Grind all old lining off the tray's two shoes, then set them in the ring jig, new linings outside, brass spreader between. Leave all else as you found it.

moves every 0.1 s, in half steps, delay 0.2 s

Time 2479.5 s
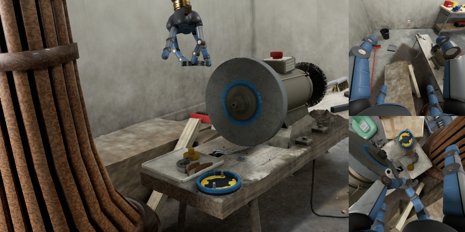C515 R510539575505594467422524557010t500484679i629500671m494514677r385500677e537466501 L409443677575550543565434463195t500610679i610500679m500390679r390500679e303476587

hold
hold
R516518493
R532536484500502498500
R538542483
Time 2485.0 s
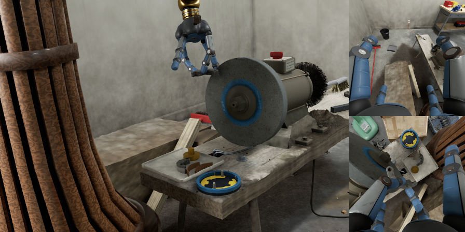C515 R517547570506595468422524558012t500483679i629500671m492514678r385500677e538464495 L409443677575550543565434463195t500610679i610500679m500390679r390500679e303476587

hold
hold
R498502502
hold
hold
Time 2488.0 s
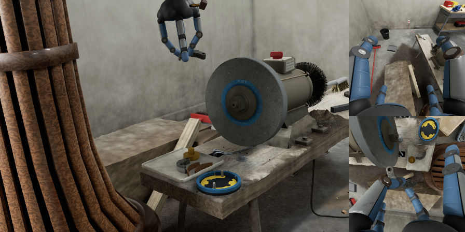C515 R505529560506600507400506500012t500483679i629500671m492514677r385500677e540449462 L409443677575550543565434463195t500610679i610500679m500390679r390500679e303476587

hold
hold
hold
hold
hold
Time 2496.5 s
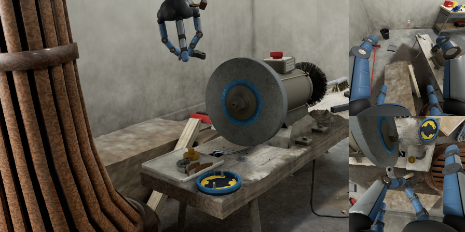C515 R505529560506600507400506500011t500483679i629500671m491514677r385500677e540449462 L409443677575550543565434463195t500610679i610500679m500390679r390500679e303476587

hold
hold
hold
Rm508477485
hold
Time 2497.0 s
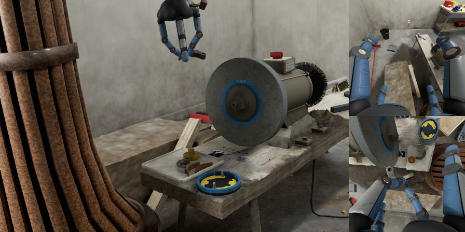C515 R505529560506600507400506500011t500483679i629500671m491514677r385500677e540449462 L409443677575550543565434463195t500610679i610500679m500390679r390500679e303476587

hold
R473548493498498498500e454530473
R446592486497496493500e437550478
R432608483498496491500e454542495
R434608481497496493500
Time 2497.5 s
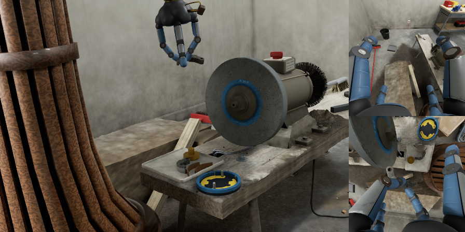C515 R500539558508599506400508499011t500483679i629500671m491514677r385500677e533456461 L409443677575550543565434463195t500610679i610500679m500390679r390500679e303476587

R436610482497496493500
R438608482499494494500
R446604486499494494500
R457602490497496493500
R469600494497496495500
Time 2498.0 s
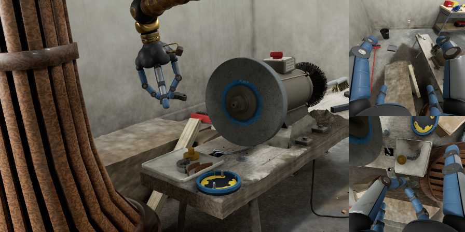C515 R482572553515599505401516494011t500483679i629500671m491514677r385500677e523467467 L409443677575550543565434463195t500610679i610500679m500390679r390500679e303476587

R476598495497496495500e476528528
R482596497497496493500e476528530
R482594499497496493500e470528531
R484590499497496495500e468526528
R486582499499498496500e468522527
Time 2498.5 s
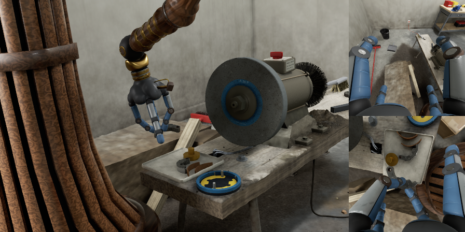C515 R477596552520598503403520490011t500483679i629500671m491514677r385500677e513477476 L409443677575550543565434463195t500610679i610500679m500390679r390500679e303476587

R490564498
R496548499
R500540502
R500534502
R500526502
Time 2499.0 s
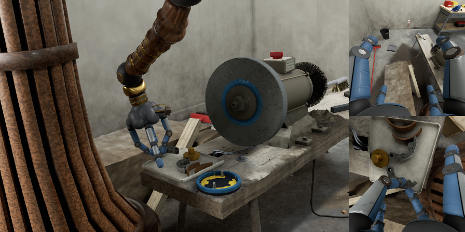C515 R475613551522598502403522489011t500483679i629500671m491514677r385500677e506482483 L409443677575550543565434463195t500610679i610500679m500390679r390500679e303476587

R500518502
R500510502
hold
hold
R498502502500498498500
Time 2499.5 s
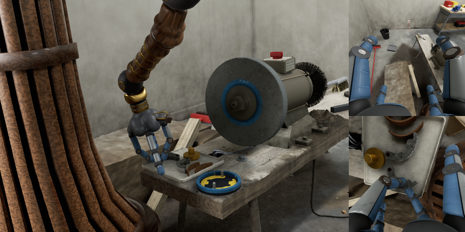C515 R475617551522598502403522489011t500483679i629500671m491514677r385500677e504483484 L409443677575550543565434463195t500610679i610500679m500390679r390500679e303476587

hold
R498502502500498500500
R500502500
hold
hold
hold
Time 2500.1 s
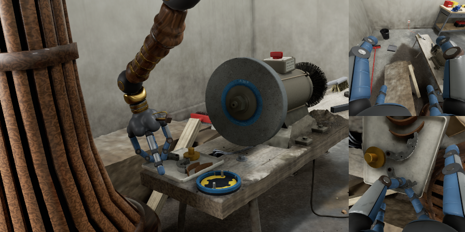C515 R475617551522597503403522488011t500483679i629500671m491514677r385500677e504483484 L409443677575550543565434463195t500610679i610500679m500390679r390500679e303476587

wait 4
R502504502500500498500
R502508502
hold
hold
R500508500500502500500
R500510500
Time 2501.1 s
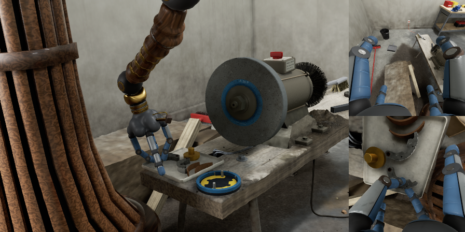C515 R475617551523597503403523488011t500483679i629500671m492513677r385500677e503483484 L408443677575550543565434463195t500610679i610500679m500390679r390500679e303476587

R500510498
hold
hold
R500504498
R500500498
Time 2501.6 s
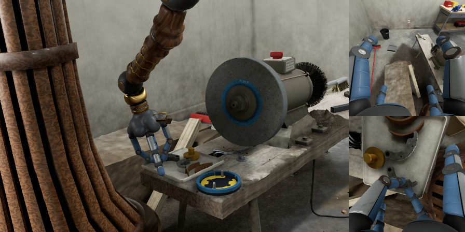C515 R475618551522597502403522488011t500483679i629500671m492513676r385500677e503483485 L409443677575550543565434463195t500610679i610500679m500390679r390500679e304476587

R502496498500500508500
R504492501499500516500
R504490503498500522500
R504490503497500524500
R506490501497500524500
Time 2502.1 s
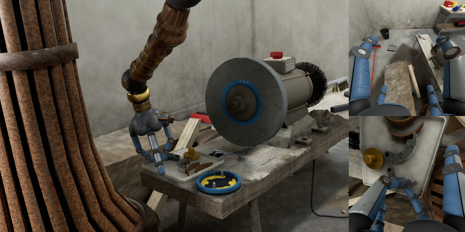C515 R475616551514599502402514488011t500483679i629500671m491513677r385500677e507481482 L409443677575550543565434463195t500610679i610500679m500390679r390500679e303476587

R506492503498500522500
R502498502497500514500
hold
hold
R500500502500500500500
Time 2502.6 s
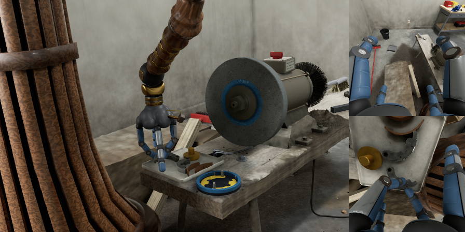C515 R476614551497600499401497488011t500483679i629500671m492514677r385500677e513478481 L409443677575550543565434463195t500610679i610500679m500390679r390500679e303476587

hold
hold
hold
R500502500t500514492m504480487
Rt500506497m503491495
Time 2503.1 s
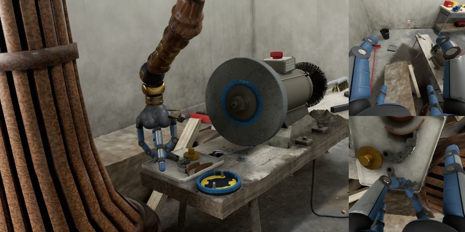C515 R476614551497600500401497488011t500483679i629500671m491514677r385500677e513478481 L409443677575550543565434463195t500610679i610500679m500390679r390500679e303476587

Rt500499500m500501500
hold
Rt500498500m501502500
Rt500498500m501503500
Rt500495499i502500499m502506500r496500498
Rt500494499i508500494m504507501r483500491
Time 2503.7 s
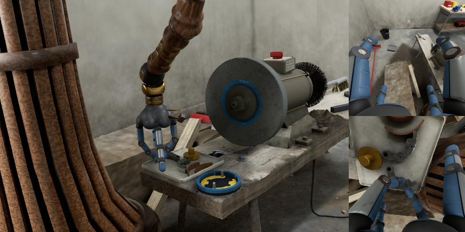C515 R476614551498600500401497488015t500480679i629500671m491515677r385500677e513478481 L409443677575550543565434463195t500610679i610500679m500390679r390500679e303476587

Ri507500495m506506502r479500489
Rt500497500i513500490m506504502r483500490
Rr486500490
Ri509500492m502502501r490500492
Rt500501500m501501500r491500493
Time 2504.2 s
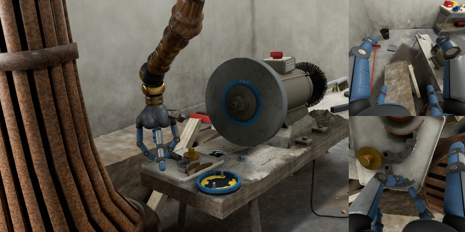C515 R476614551498600500401498488029t500474679i640500663m498523679r363500665e513478481 L409443677575550543565434463195t500610679i610500679m500390679r390500679e303476587

Ri504500496m501501500
Rt500502500r498500498
hold
Rt500502499
Rt500502499r497500497
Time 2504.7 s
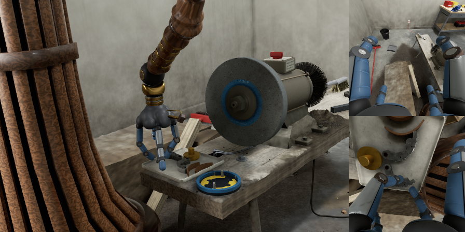C515 R476614551497600500401497488029t500475679i642500661m500524679r356500659e513478481 L409443677575550543565434463195t500610679i610500679m500390679r390500679e303476587

Rt500502499
hold
R498502502
R497502504500500502500
R495502505499502504500
Rt500501500
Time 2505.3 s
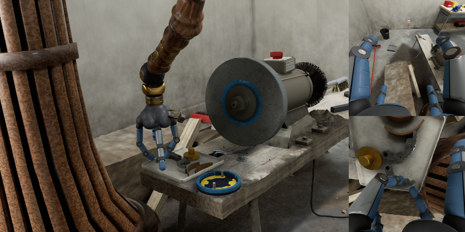C515 R476614551497600500401497488028t500476679i642500661m500524679r357500660e513478481 L409443677575550543565434463195t500610679i610500679m500390679r390500679e303476587

hold
hold
R500504502500498500500t500502499
R502506502
hold
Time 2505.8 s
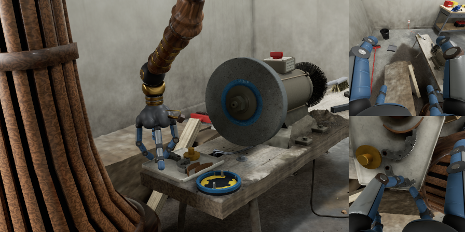C515 R475614552496600499401496488028t500476679i642500661m500524679r357500660e513478481 L409443677575550543565434463195t500610679i610500679m500390679r390500679e303476587

hold
hold
R500506500
R498508500
hold
R500508500
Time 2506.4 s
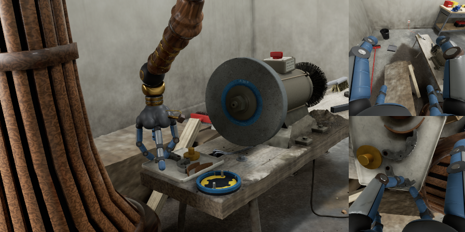C515 R476615552497600500401497488027t500477679i642500661m500524679r357500660e513478482 L409443677575550543565434463195t500610679i610500679m500390679r390500679e303476587

hold
hold
R500508500499500506500t500499500
R500510500497502506500
R502510500
